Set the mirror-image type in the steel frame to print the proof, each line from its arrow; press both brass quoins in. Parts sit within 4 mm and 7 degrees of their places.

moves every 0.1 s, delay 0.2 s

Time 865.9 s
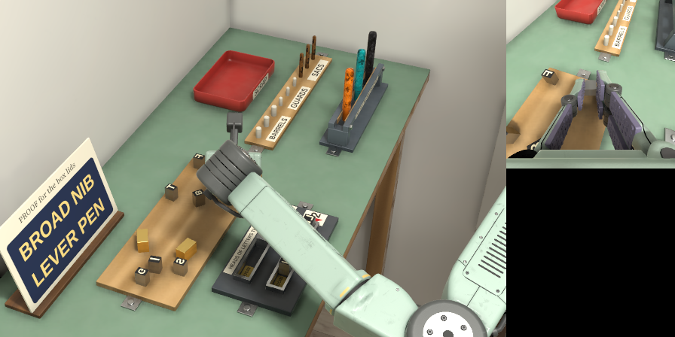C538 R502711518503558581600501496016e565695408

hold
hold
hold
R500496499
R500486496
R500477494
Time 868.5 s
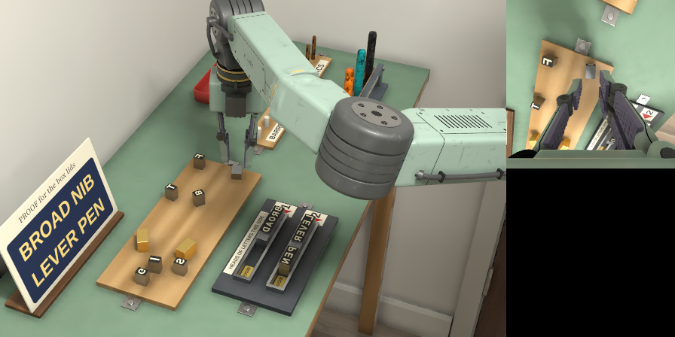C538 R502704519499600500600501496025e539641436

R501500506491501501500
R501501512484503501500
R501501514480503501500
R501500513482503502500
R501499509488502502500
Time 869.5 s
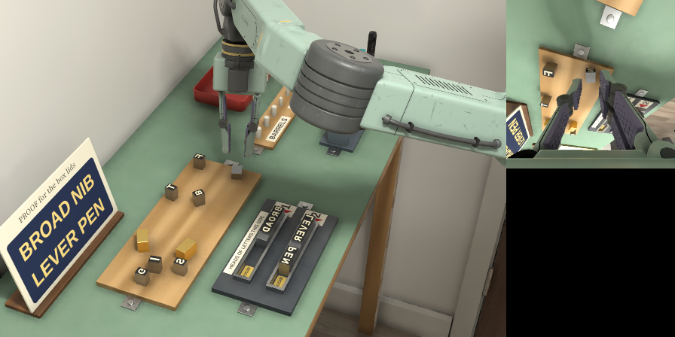C538 R502704525497595470600501491025e533634458

R500504500
R500506500
R500506501
R500506501500499500500
R500506500
R500506500
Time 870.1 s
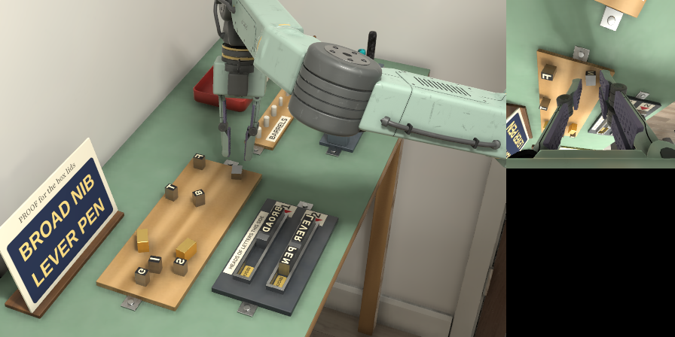C538 R502707525497595470600501491025e532635459

R500506500
R500506500
R500506500
R500506500
R500506500
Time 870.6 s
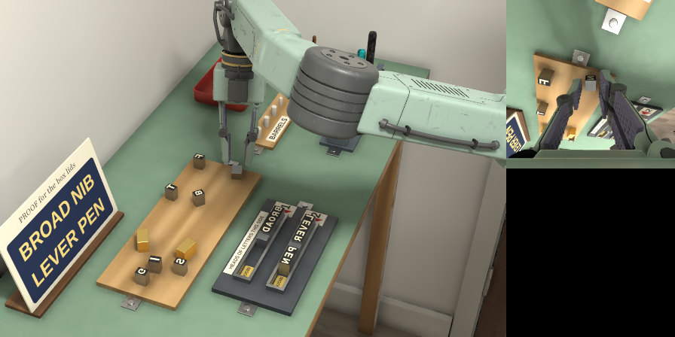C538 R502710525497595470600501492025e532637459

R500506500
R500506500
R500505500
R500504500
R500503500
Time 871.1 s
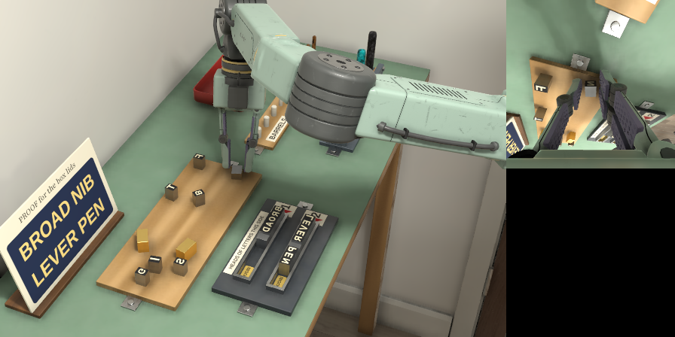C538 R502713525497595470600501492025e531638459

hold
hold
hold
R500500500500500500486
hold
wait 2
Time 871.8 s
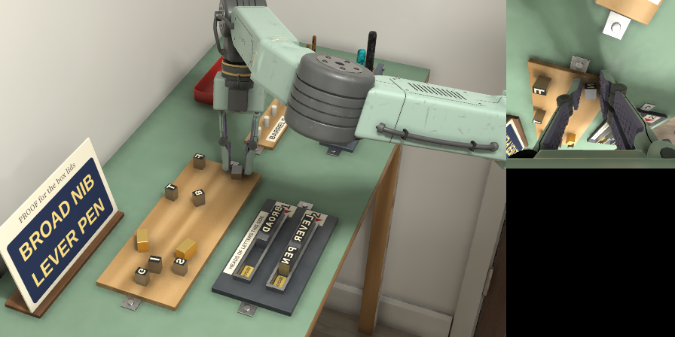C538 R502714525497595470600501492025e531639459

hold
hold
R500497500500500500494
R500490500
R500481500
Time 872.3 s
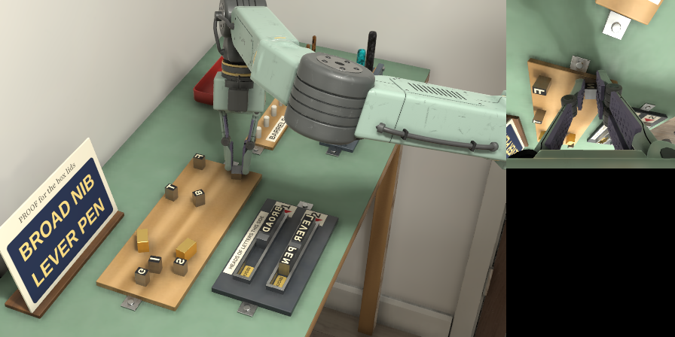C538 R502714525497595470600501492016e531639459

R500475499
R500475499501499499500
R500484499504499499500
R500495499509498499500
R500501498515497499500
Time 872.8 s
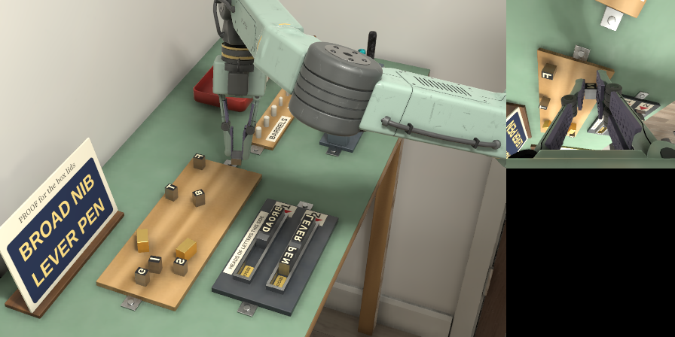C538 R502705525497595470600500492016e533635458

R500501497521497499500
R500500496524497499500
R500500496524496499500
R500500497523496499500
R500500497523496500500
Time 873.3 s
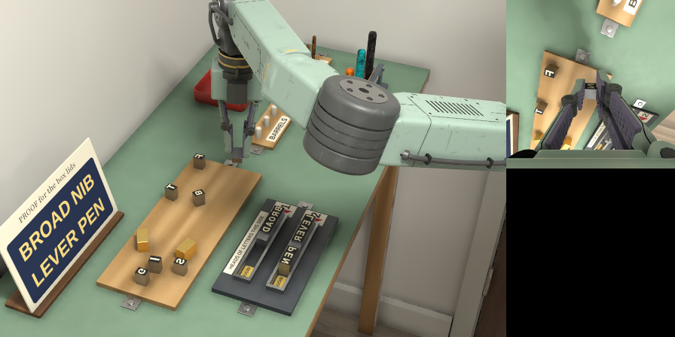C538 R502704524499600498600501497016e537639441

R500499496523496500500
R500499496524496500500
R500499497523497501500
R500499497523496501500
R499499497523496501500
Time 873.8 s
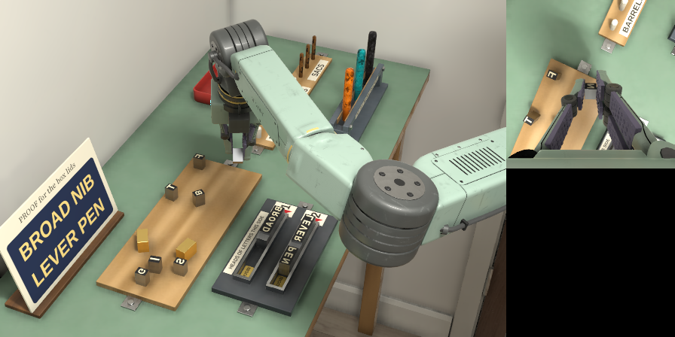C538 R502703522498592538600500504016e547655420

R499499496524496502500
R500498496523497503500
R500498496523497503500
R500498496523496502500
R499499496521496502500
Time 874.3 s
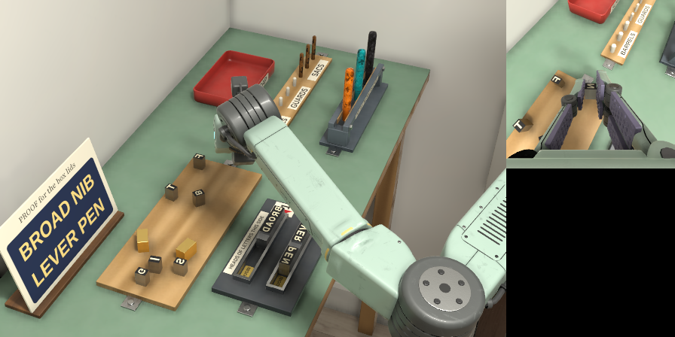C538 R502703520491569572599501511016e562679406

R500499497516497502500
R500503498511499502500
R500512499
R499519499
R500520500
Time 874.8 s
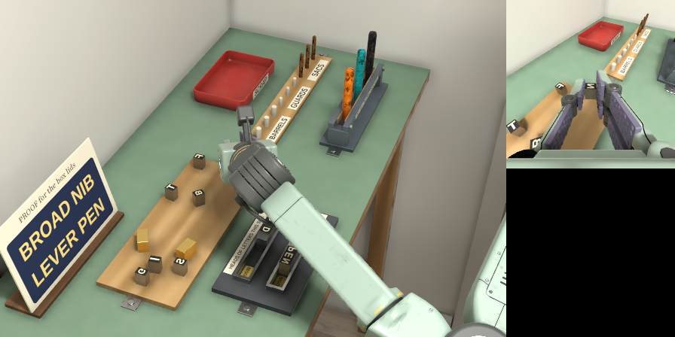C538 R502702519485542590599500517016e575702405

R500517500
R500509500
hold
hold
hold
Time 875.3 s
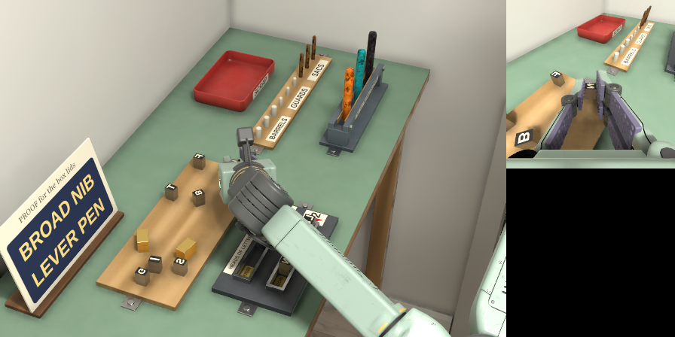C538 R502710518485541590599500516016e578707406

R500501500
R500502500
R500503500
R500503500
hold
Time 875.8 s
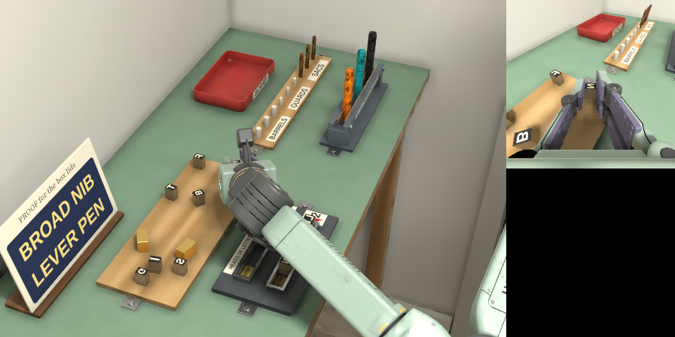C538 R502711518485541590599500516016e578707406

R500502500
R500500500
hold
hold
hold
hold
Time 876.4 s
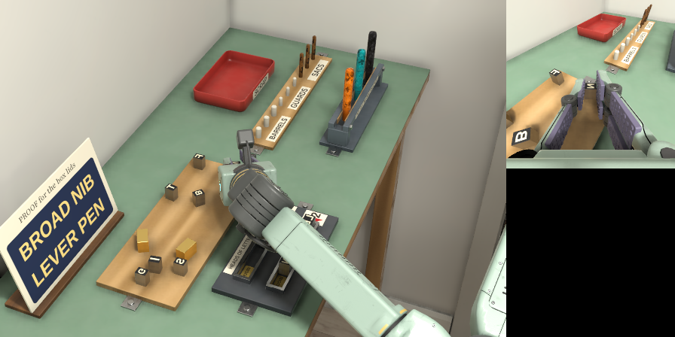C538 R502711518485541590599500517016e578708406

hold
R500500500500500500510
R500500500500500500509
hold
hold
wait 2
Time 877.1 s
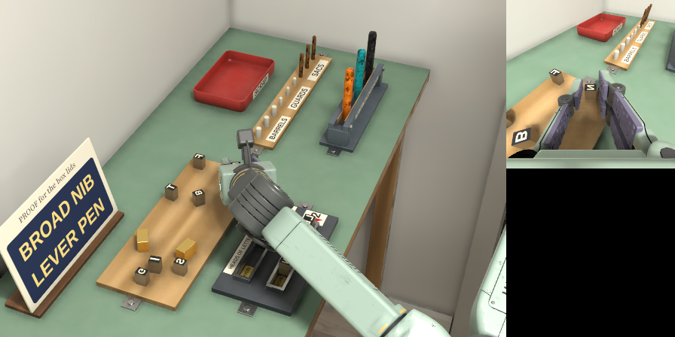C538 R502711518485541590599500517025e578708406

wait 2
R500496498
R501487495
R501478494
R501473497
R501476500499500500500
R500487501495500499500
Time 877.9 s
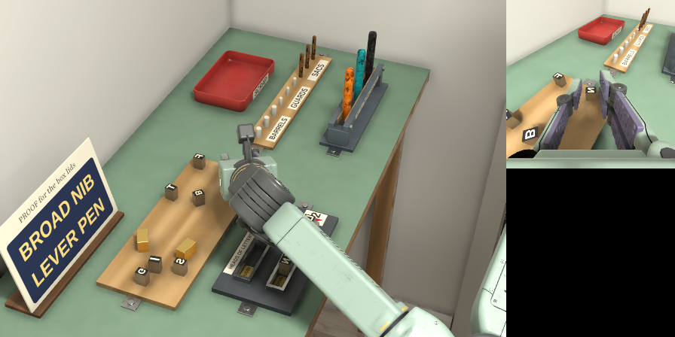C538 R502707517485541590599500517025e578705405

R500498501490500498500
R499504502483500497500
R499505502479500497500
R500504502477500496500
R500504502477499496500
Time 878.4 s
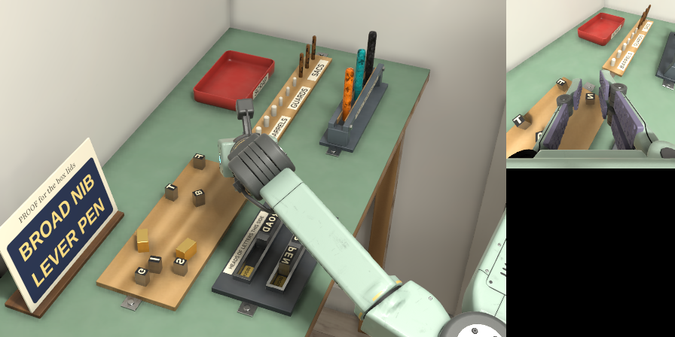C538 R502701517486557581599500517025e568686403

R500504503477500496500
R499504503476500496500
R499504502476500496500
R500504502476500496500
R500503502477500496500
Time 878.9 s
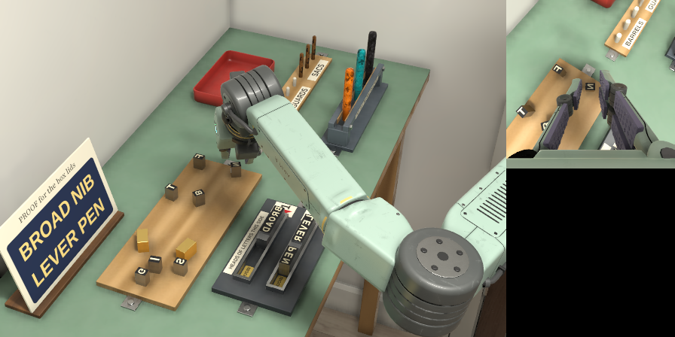C538 R502703518491583555599500517025e556664409

R500503502477500497500
R500503501477500497500
R500502501479500497500
R499501501484500497500
R500501501490500498500
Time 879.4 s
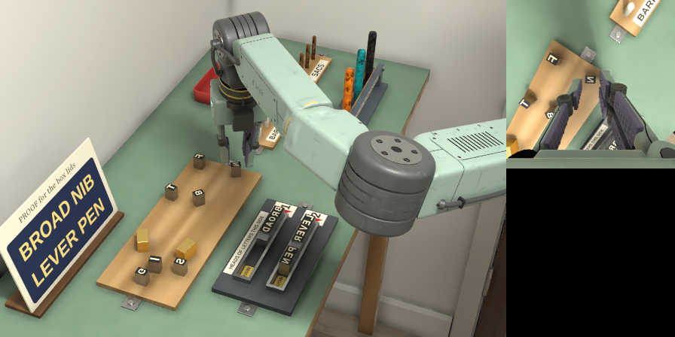C538 R502705519497599517599500517025e543644428

hold
R500500500
hold
hold
hold
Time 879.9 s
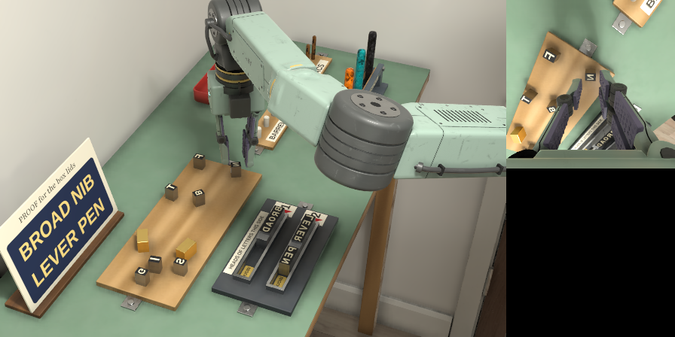C538 R501705520500600500599500517025e539639437

R500505500
R501510500500501500500
R501513500
R500512500
R499508500
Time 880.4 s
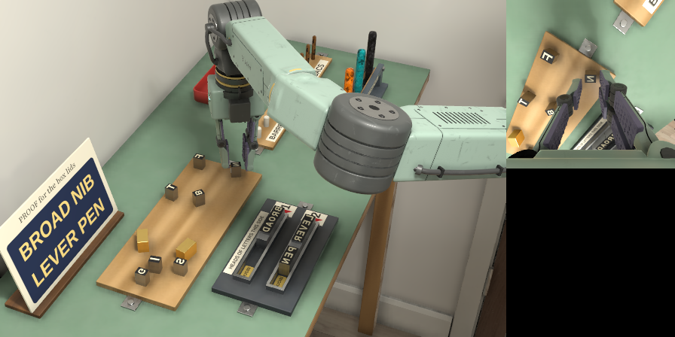C538 R502708520500600500599500516025e539640437

R500504500500500501488
hold
R500500500500500500500
hold
R500499500
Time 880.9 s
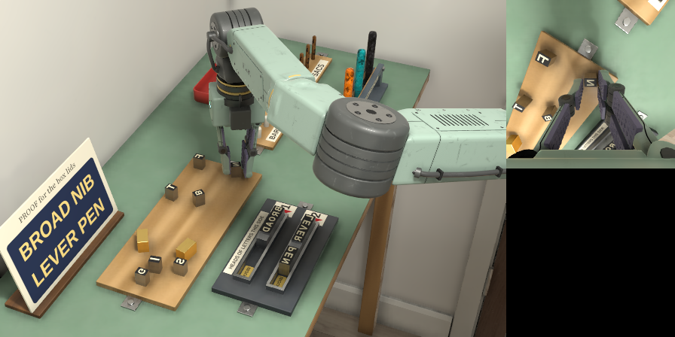C538 R501711520499600500599501516018e539641437

R500493500
R500486500
R500482500
R500482499500501500500
R502487490500504500500
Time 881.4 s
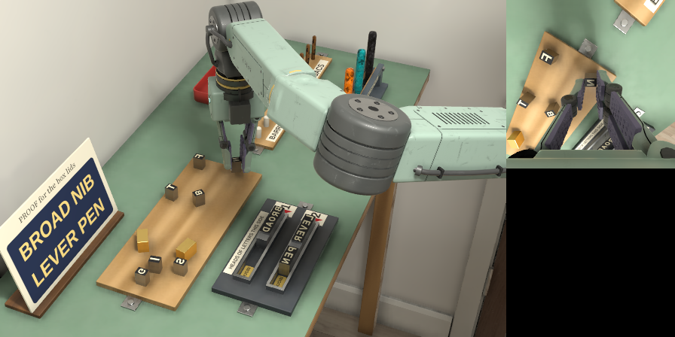C538 R501707520500600500599500516016e539640437

R504492478500507501500
R507496460500512502500
R510499447500517503500
R511500440500520503500
R511500439500520503500
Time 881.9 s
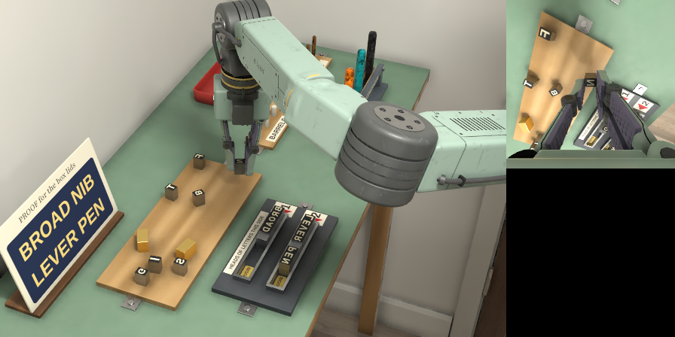C538 R504702505497600501600503499016e548638424

R512500437500520502500
R511501441500519502500
R509503454500515502500
R506506469499511501500
R503511486
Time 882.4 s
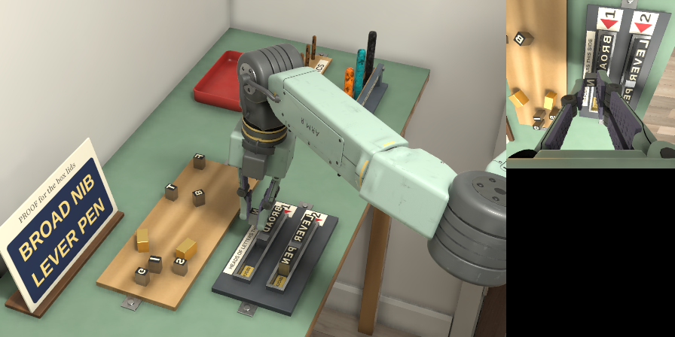C538 R510703475492600504594509466016e571644402

R500514496499502500500
R499510501
hold
R500500501
hold
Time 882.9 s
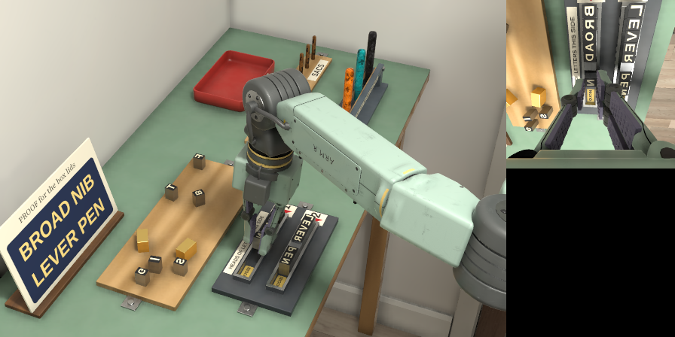C538 R510707472492600503592509461016e574647400

hold
R500502501
R500504502
R500506502
R500506501
R501505501
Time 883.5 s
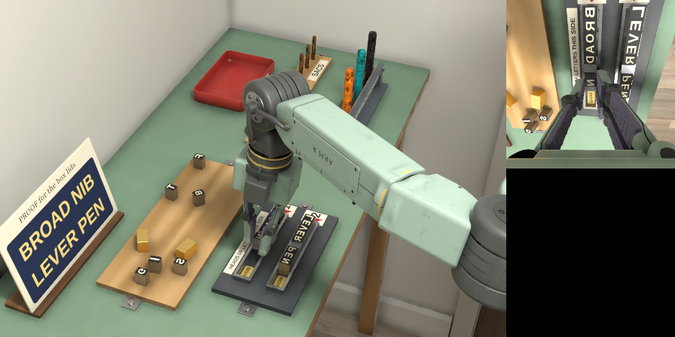C538 R510708472492600503592509461016e573647400

R500505501
R500503501
R501501502
hold
hold
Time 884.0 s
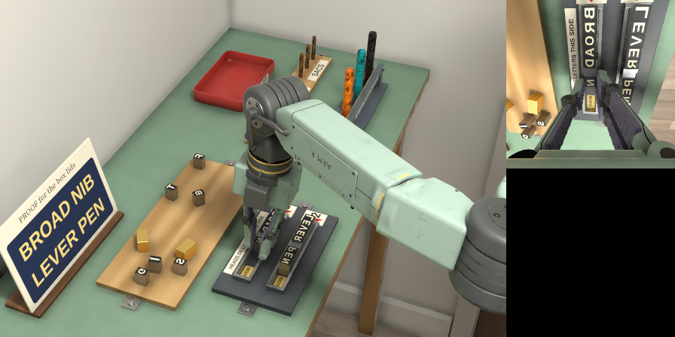C538 R511711473492600503592509461016e572648400

R500500501501500500510
R500500501501500500507
hold
hold
hold
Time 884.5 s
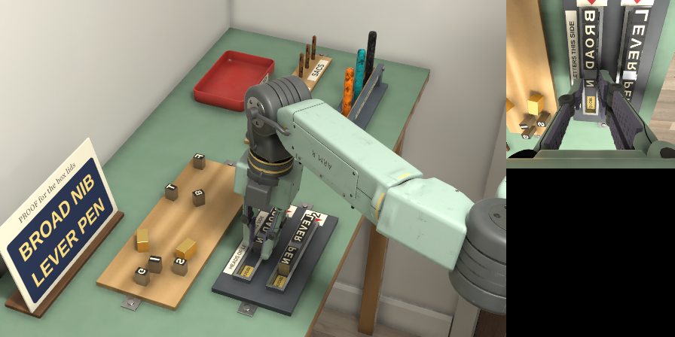C538 R511711473492600504592509462023e572648400

R500494500
R499487500
R493484498500499499500
R484485495499498499500
R470490492499496498500
R458496489499495497500
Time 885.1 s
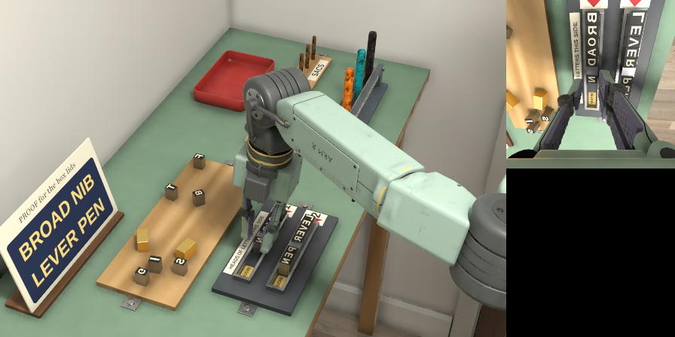C538 R510706473492600504592509462023e572647401

R452500487499495497500
R449501487499495498500
R450500487499494498500
R451500487499494498500
R462503490498496498500
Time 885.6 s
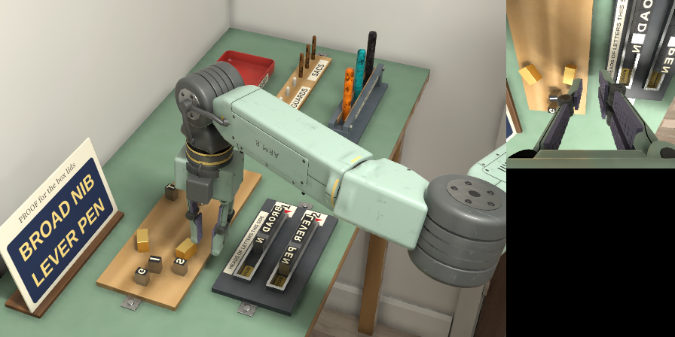C538 R489704467497600502595504469023e561646408

R473506493499497499500
R486505496
hold
R499500500499500501500
hold
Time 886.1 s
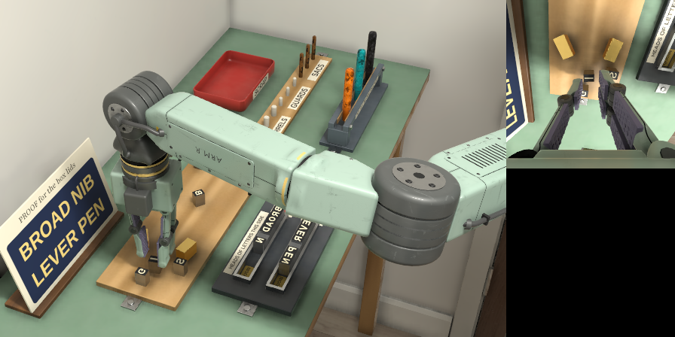C538 R472706463501600501597500476023e550648417

hold
R500504500500499500500
R500508500
R500512500500499500500
R500513500
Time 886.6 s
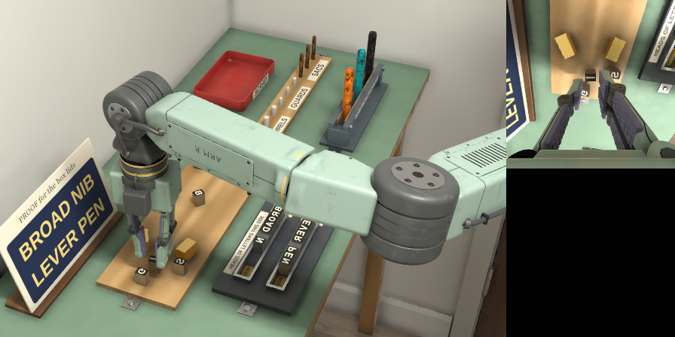C538 R472706463500600500597500477023e550649417

R500510500
hold
hold
R500500500500500500490
hold
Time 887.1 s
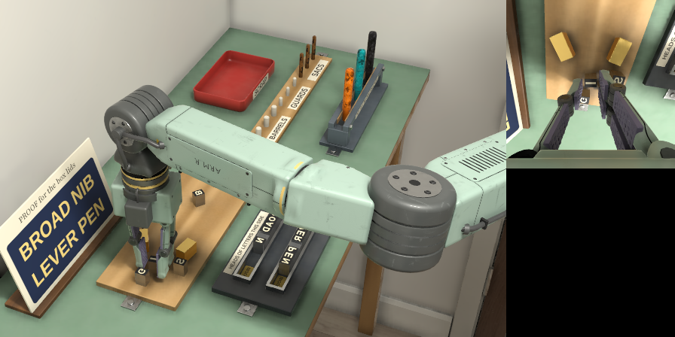C538 R472711463500600500597500478023e550651417

hold
hold
hold
hold
R500499500
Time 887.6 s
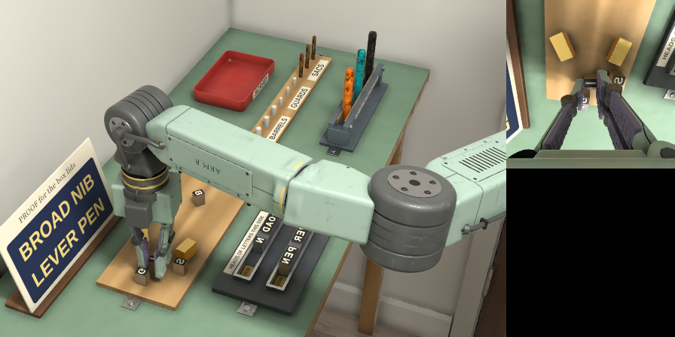C538 R472711463500600500597500478016e550651417

R500493500
R500486500
R500482500
R501482500
R507487501500501501500
R515491502500502501500
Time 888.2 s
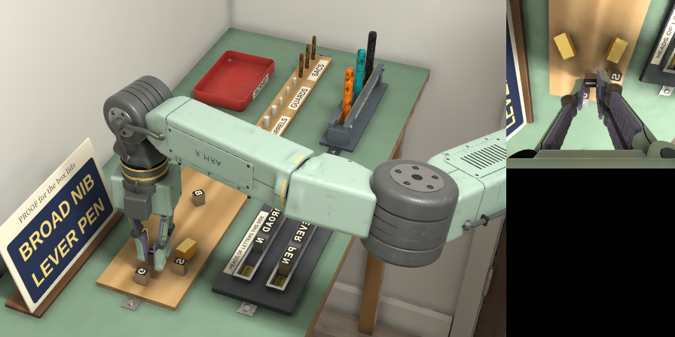C538 R472706463500600500597500478016e550648417

R529496504501504502500
R541498506501505502500
R547500506501506502500
R548500506501506502500
R547500507502506502500
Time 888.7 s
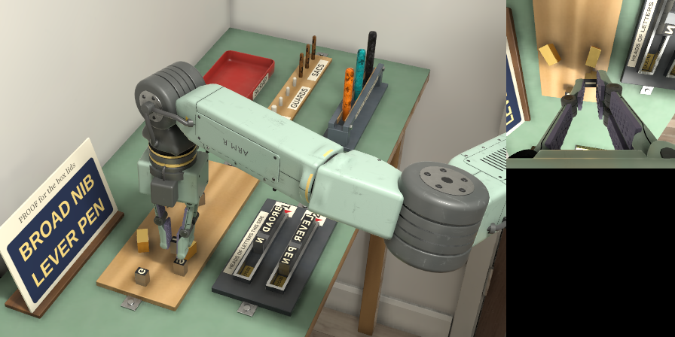C538 R483702464496600500596504473016e558645411

R547500507502506502500
R538503506501505501500
R525506504501504501500
R512511503
R505513502
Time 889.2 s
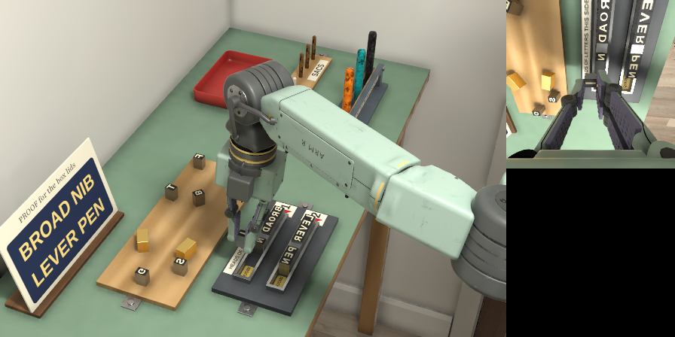C538 R506703468492600503593509463016e574645401

R501510502
R499504501
hold
hold
hold
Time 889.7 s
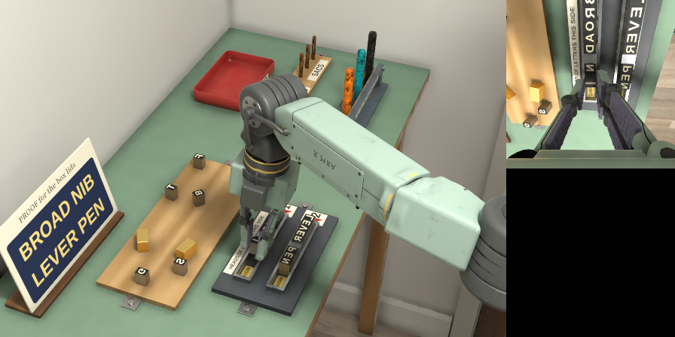C538 R509707469492600504592509462016e575647399

R501502501
R501504502500501500500
R500505502
R500505501
R500505501
R500505501
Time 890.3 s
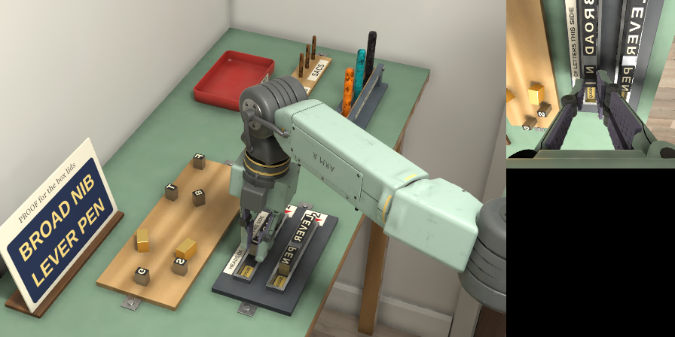C538 R509709469492600504592509461016e575648399

R500504502
R501502503
hold
hold
R500500501500500500510
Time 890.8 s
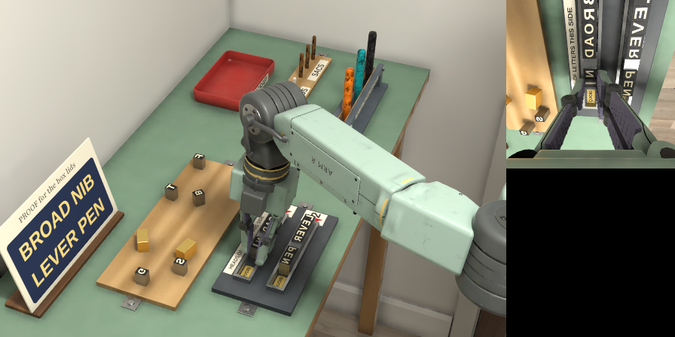C538 R510711470492600504592509461016e574648399

R500500501500500500507
hold
hold
R500499500
R500494500
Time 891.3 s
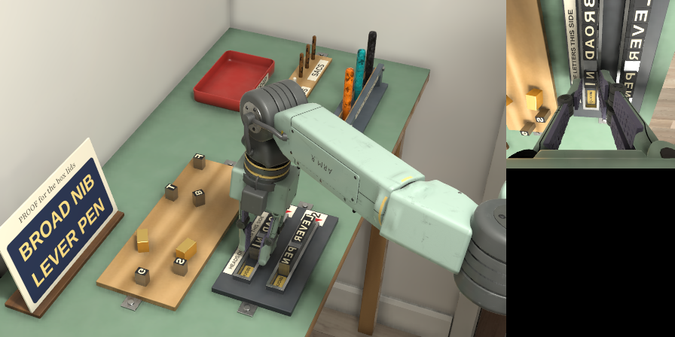C538 R510711470492600503592509461023e574648400

R500488500
R496484505500496500500
R491484513500490499500
R482490525499481498500
R475496535499474497500
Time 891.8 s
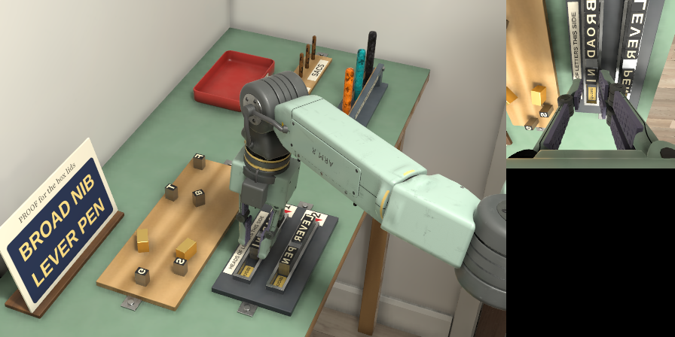C538 R509707471492600503592509463023e573646400

R470499542500469497500
R469500544500467497500
R470500543500467497500
R470500543501467498500
R476502535501473498500
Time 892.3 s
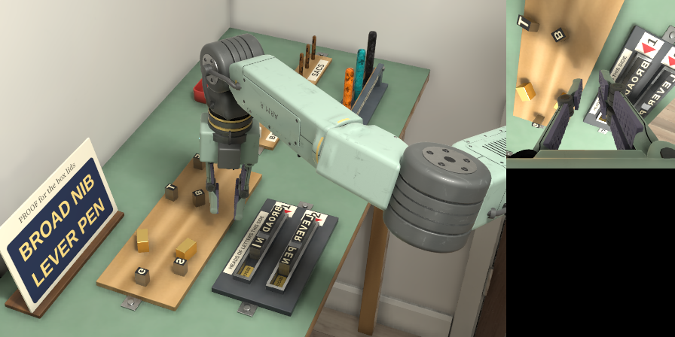C538 R497704488496600500600504507023e554640417

R483505525501481499500
R491505512501490500500
hold
hold
hold
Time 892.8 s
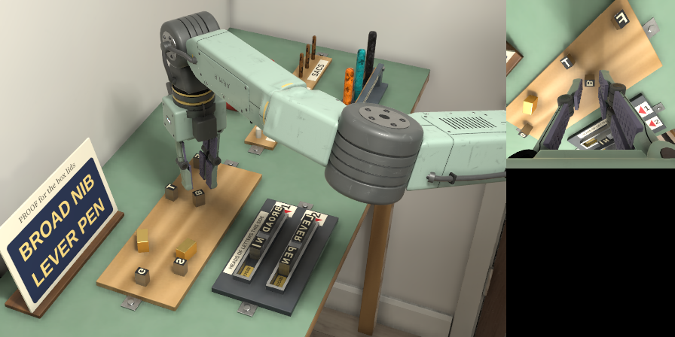C538 R486705504500600500589500546023e541640433

R500505500
R500510500
R500513500
R500512500
R500509500
